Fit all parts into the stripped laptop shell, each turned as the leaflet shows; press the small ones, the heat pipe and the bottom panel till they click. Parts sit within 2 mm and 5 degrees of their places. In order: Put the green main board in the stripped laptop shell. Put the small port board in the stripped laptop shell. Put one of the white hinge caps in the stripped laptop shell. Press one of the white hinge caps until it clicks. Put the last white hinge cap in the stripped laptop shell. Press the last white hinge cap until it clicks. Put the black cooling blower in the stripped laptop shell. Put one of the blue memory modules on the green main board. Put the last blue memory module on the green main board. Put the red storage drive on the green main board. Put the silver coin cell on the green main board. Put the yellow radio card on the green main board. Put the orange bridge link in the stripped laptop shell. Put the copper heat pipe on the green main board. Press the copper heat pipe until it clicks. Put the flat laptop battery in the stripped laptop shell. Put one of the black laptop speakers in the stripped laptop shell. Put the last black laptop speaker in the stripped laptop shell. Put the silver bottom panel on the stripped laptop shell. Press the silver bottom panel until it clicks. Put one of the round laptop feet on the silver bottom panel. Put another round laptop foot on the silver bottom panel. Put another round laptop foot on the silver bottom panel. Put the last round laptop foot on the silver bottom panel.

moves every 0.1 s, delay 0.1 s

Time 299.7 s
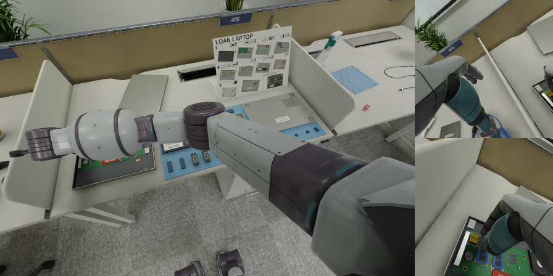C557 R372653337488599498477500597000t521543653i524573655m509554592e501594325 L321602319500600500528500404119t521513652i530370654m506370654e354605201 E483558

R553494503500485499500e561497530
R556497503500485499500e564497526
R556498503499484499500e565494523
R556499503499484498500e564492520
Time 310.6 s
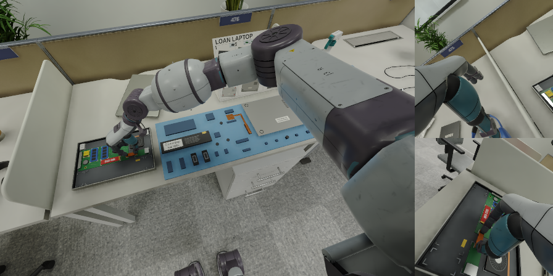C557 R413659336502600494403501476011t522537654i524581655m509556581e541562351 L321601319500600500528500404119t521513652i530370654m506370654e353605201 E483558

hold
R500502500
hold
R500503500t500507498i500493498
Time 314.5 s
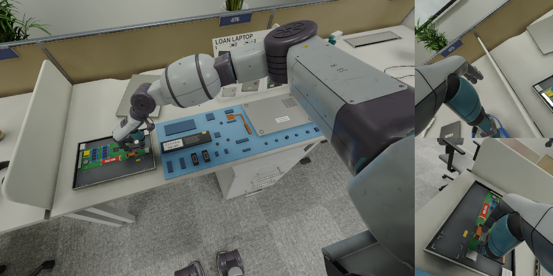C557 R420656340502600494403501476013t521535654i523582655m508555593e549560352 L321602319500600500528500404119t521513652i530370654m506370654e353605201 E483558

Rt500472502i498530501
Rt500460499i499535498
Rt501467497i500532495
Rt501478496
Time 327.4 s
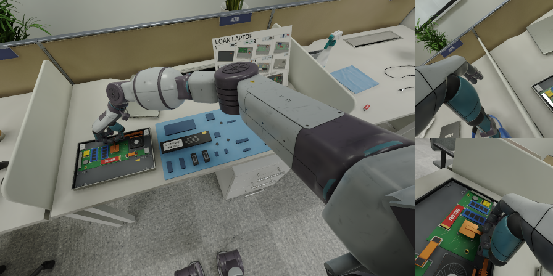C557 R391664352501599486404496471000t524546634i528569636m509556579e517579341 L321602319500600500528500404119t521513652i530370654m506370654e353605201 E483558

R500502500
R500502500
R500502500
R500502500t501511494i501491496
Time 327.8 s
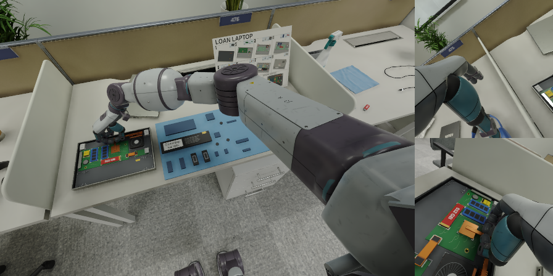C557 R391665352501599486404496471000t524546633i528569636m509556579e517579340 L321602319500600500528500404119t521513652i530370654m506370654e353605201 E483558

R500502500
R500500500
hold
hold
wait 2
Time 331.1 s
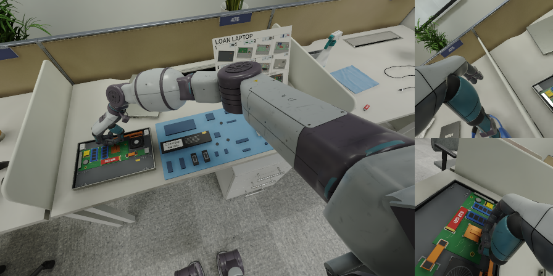C557 R392664348501599486404496471000t524549633i528565635m509554591e520578342 L321602319500600500528500404119t521513652i530370654m506370654e353605201 E483558

R502500495m500500496
R501500495t500502499m500500497
R501500494i500498499m500501497
R502500494
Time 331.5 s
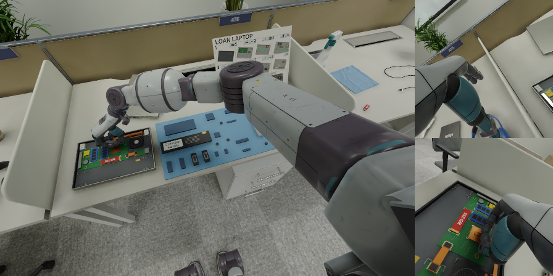C557 R393664346501599486404496471000t524549633i528565635m509554586e522578342 L321602319500600500528500404119t521513652i530370654m506370654e353605201 E483558

R502500495
R502501495
R501503497
R500504500
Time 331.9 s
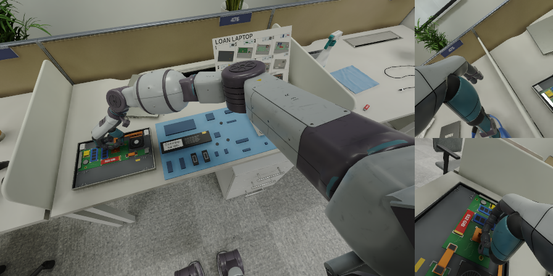C557 R393664344501599486404496471000t524549633i528565635m509555586e523578342 L321602319500600500528500404119t521513652i530370654m506370654e353605201 E483558

R499504500t500501499i500499499
R500504500e498498500
R500505500t500502499i500498499e498499500
R500506500t501505498i501495497m500500499
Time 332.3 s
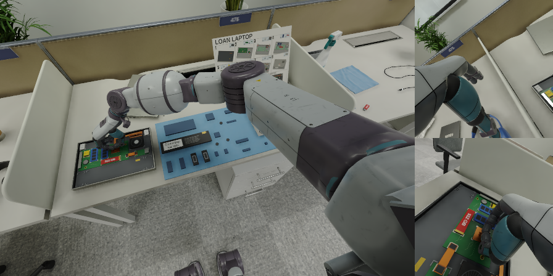C557 R393665344501599486404496471000t524549632i528566635m509555586e522578343 L321602319500600500528500404119t521513652i530370654m506370654e353605201 E483558

R500507500t501507497i502493496m500500497
R500507500m500500496
R500508500t501507498i501493497m500500496
R500509499m500501497
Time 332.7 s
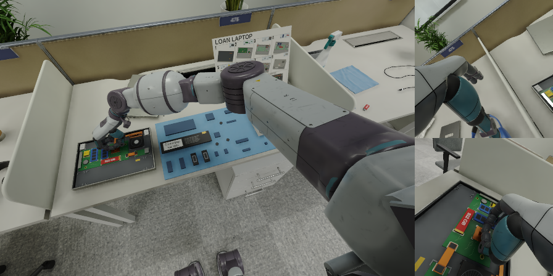C557 R393665345500599486404496471000t525550631i529565633m509555581e522579342 L321602319500600500528500404119t521513652i530370654m506370654e353605201 E483558

R500510499m500501498
R500511500m500501498
R500513500
R499501501
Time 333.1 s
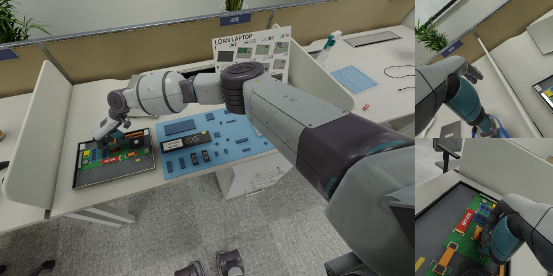C557 R393665345500599486404496471000t524550630i528565633m509556579e521579342 L321601320500600500528500404119t521513652i530370654m506370654e353605201 E483558

hold
R499503500
L500500500
hold
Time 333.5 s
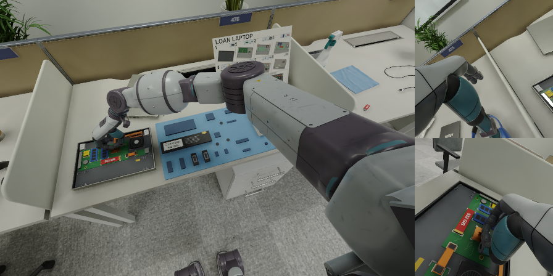C557 R393665344500599486404496471000t524550631i528565634m509556579e522579342 L321602319500600500528500404119t521513652i530370654m506370654e353605201 E483558

hold
R501501499
R501498499
R500495500
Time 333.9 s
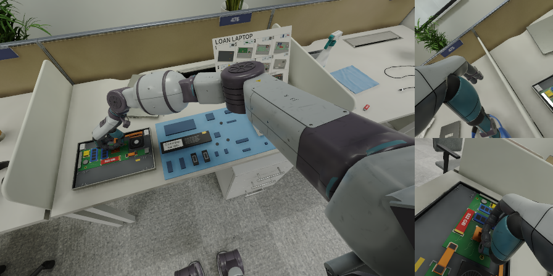C557 R393665344501599486404496471000t524550632i528565635m509556579e523578342 L321602319500600500528500404119t521513652i530370654m506370654e354605201 E483558

R500492500
hold
hold
hold
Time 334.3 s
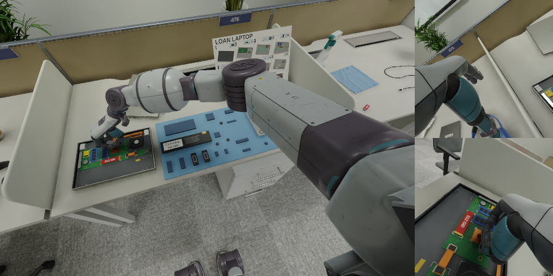C557 R393662344501599486404496471000t524550632i528565635m509556579e523577343 L321602319500600500528500404119t521513652i530370654m506370654e353605201 E483558

hold
hold
R499501500t501505498i501495497m500500499 L500500500
R499502500t500499500i500499500m500501497
R499504500i500501500m500499501
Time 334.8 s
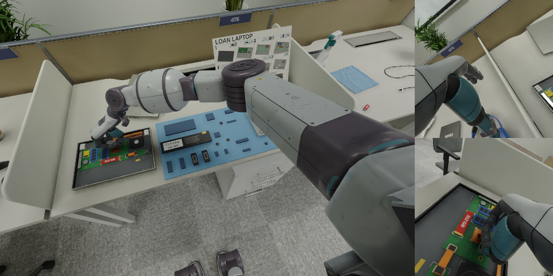C557 R393663344501599486404496471000t524550632i528565635m509557577e522578343 L321602319500600500528500404119t521513652i530370654m506370654e353605201 E483558

R499505500t500499500m500499504
R500504500m500498506
R500503500i500499500m500499505
R500502500t501504498i501496498
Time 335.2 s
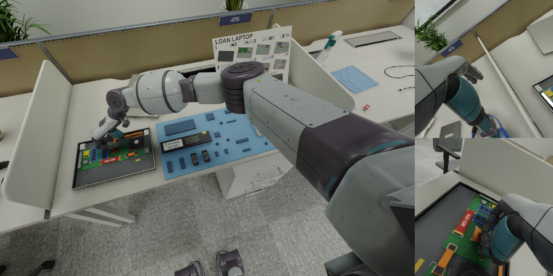C557 R393665344501599486404496471000t524549632i528566635m509554583e522579342 L321602319500600500528500404119t521513652i530370654m506370654e353605201 E483558

R500502500t501507497i501493496m500501500
R500503500t501507497i501493496m500501497
R500504500
Rm500500497
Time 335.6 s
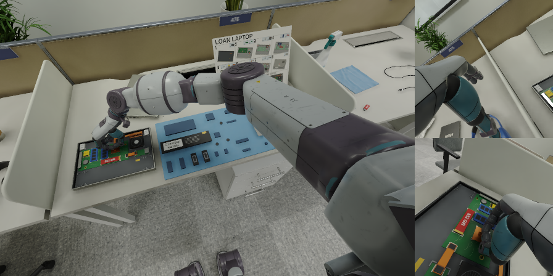C557 R393665344501599486404496471000t524550631i528565634m509555581e522579342 L321602319500600500528500404119t521513652i530370654m506370654e353605201 E483558

R500500500t501507498i501493497
Rm500500498
hold
hold
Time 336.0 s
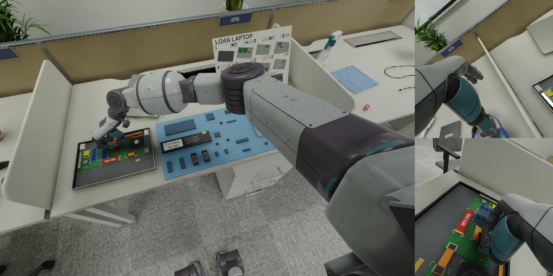C557 R393665344501599486404496471000t523550632i528565635m509555579e522579342 L321602319500600500528500404119t521513652i530370654m506370654e353605201 E483558

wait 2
R500502500
R500505500
R500507500
R500508500
R500509499
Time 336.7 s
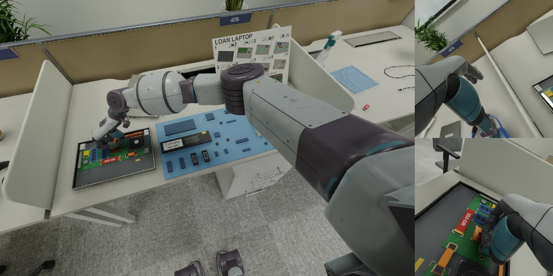C557 R393665345500599486404496471000t524550631i528564634m509555579e521580342 L321602319500600500528500404119t521513652i530370654m506370654e353605201 E483558

hold
R501509499
hold
R501510499
hold
R502509499
hold
R502510499
hold
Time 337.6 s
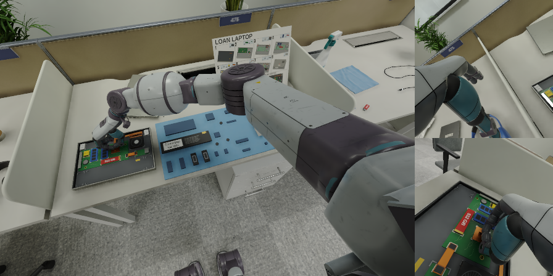C557 R393665344500599486404496471000t523551631i528565634m509555579e522580342 L321602319500600500528500404119t521513652i530370654m506370654e353605201 E483558

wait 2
R501500500
R502499499
R501499499
R501498499
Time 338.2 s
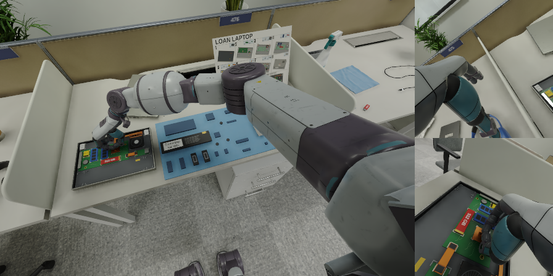C557 R394665344501599486404496471000t523551632i528565635m509555579e523579342 L321602319500600500528500404119t521513652i530370654m506370654e354605201 E483558

R501497499501502501500
R502498498501503502500
R502499499501502502500
R501501500
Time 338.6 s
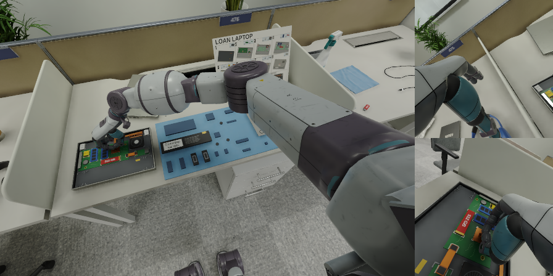C557 R394664343499599487404495474000t523551632i528565635m509555579e526579343 L321602319500600500528500404119t521513652i530370654m506370654e353605201 E483558

hold
hold
Rt502505498i501495497m500501498
Rt501500500i500499499
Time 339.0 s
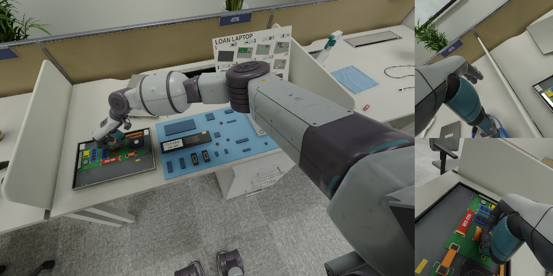C557 R394664343498599487404495474000t523551632i528565635m509555579e526579343 L321602319500600500528500404119t521513652i530370654m506370654e354605201 E483558

Rt501499500i500501500m500500499
Rt500496500i500504500m500499506
Rt500494500i499507500m500498512
Rt500494501i499507501m500499509
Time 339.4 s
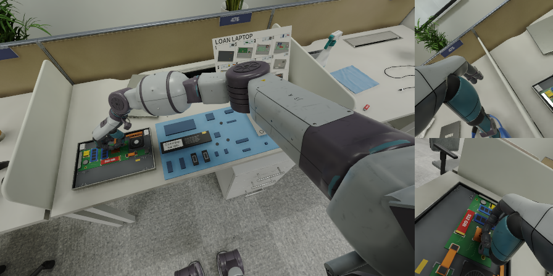C557 R394664343498599487404495474000t524548632i528568635m509555581e526579343 L321602319500600500528500404119t521513652i530370654m506370654e353605201 E483558

Rt500497501m499500508
Ri500501500m499500506 L500500500
Rm500500503
Rm500500502
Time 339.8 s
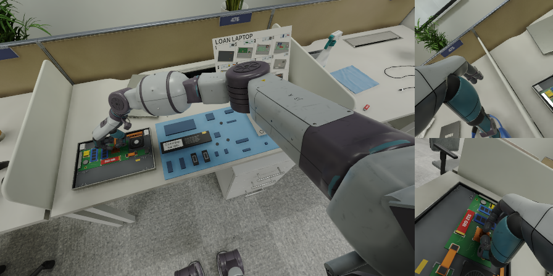C557 R394664343498599487404495474000t523543633i527573636m508554592e526579343 L321602319500600500528500404119t521513652i530370654m506370654e353605201 E483558

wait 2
Rt501501500
R499501500
R499502500
R499503500
R500503500
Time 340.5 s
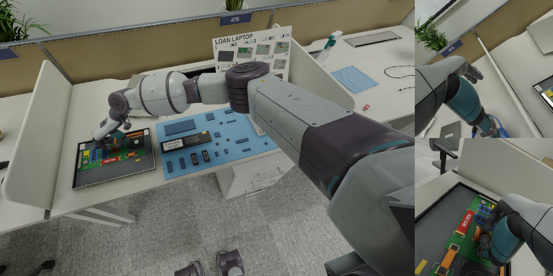C557 R394664343498599487404495474000t524544633i527573636m508554593e525579343 L321602319500600500528500404119t521513652i530370654m506370654e353605201 E483558

R500502500
R500502500
hold
R500502500
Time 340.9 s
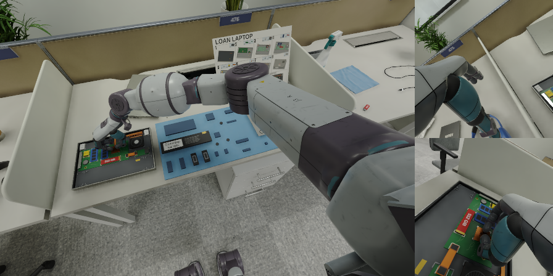C557 R393665343498599487404495474000t524544633i527573636m508554593e525580342 L321602319500600500528500404119t521513652i530370654m506370654e353605201 E483558

R500500500
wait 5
Rt500502500i500497500
Rt500504500i501496500
Rt500504500i501496500
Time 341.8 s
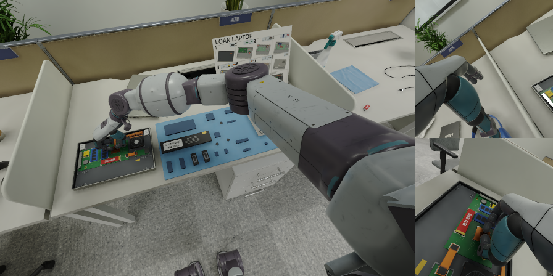C557 R394665343498599487404495474000t524546633i527571636m508554593e525580342 L321602319500600500528500404119t521513652i530370654m506370654e353605201 E483558

Rt500499500i501496500
Rt500501499i500498499
Rt500505497i500495497m500500497
Rt501509495i501492495m500499496
Rt501510495m500500496
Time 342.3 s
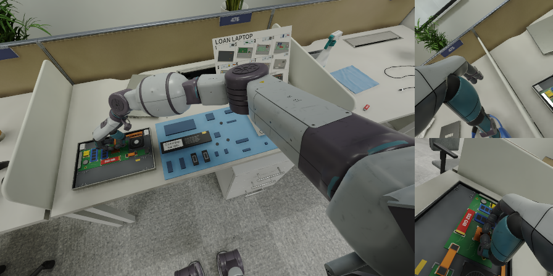C557 R394665343498599487404495474000t524546633i527570636m508554591e525580342 L321602319500600500528500404119t521513652i530370654m506370654e353605201 E483558

Ri502490495m500500496
Rm500500496
Rm500500496
Rm500500496
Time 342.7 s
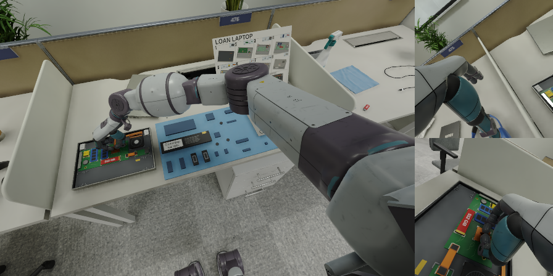C557 R394665343498599487404495474000t524546633i527569636m508554586e525580342 L321602319500600500528500404119t521513652i530370654m506370654e353605201 E483558

hold
Rm500500496
hold
hold
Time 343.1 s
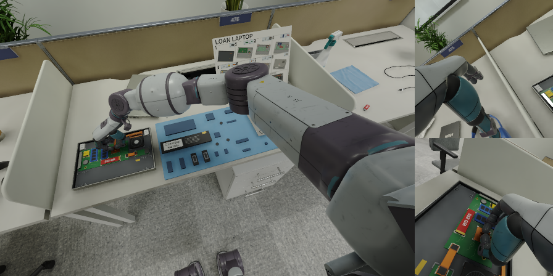C557 R394665343498599487404495474000t524546633i527569636m508554581e525580342 L321602319500600500528500404119t521513652i530370654m506370654e353605201 E483558

R500500500500501500500m500501498
hold
R500500500500502500500
hold
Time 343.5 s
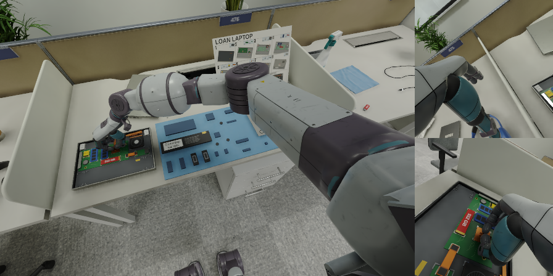C557 R393665343498599487403495475000t524546633i527569636m508555579e525579343 L321602319500600500528500404119t521513652i530370654m506370654e353605201 E483558

hold
hold
R500500500500502500500
R500500500500503500500
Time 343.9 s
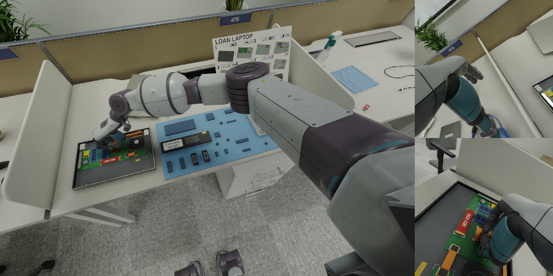C557 R394665343498599487403495477000t524546633i527569636m508555579e526579343 L321602319500600500528500404119t521513652i530370654m506370654e353605201 E483558

R500500500500503500500
R500500500500503500500
R500500500500503500500
R500500500500503500500
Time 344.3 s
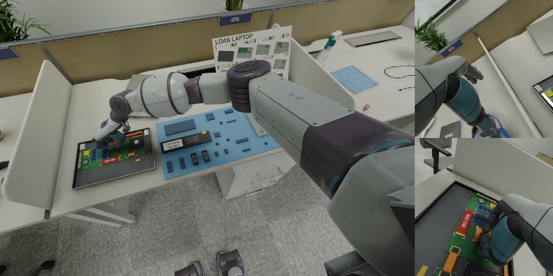C557 R394665343497599487402495482000t523546633i527569636m508555579e527578343 L321602319500600500528500404119t521513652i530370654m506370654e353605201 E483558

hold
hold
hold
R500500500501501500500
hold
